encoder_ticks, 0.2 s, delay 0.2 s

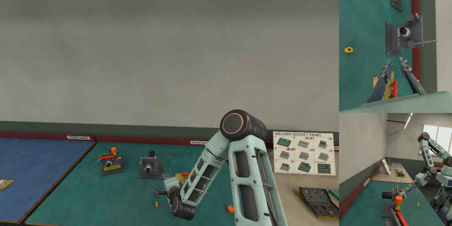R joints 4 51 39 146 12 -66 56, 436 263 113, 70 41 -58, 49 30 81, 24. Torso joints 401. Base. Camera 10 153 769, 88 18 -44, 20 -98 0
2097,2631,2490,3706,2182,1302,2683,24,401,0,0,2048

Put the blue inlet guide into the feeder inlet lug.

2151,2526,2497,3682,2372,1527,2675,22,401,0,0,2048
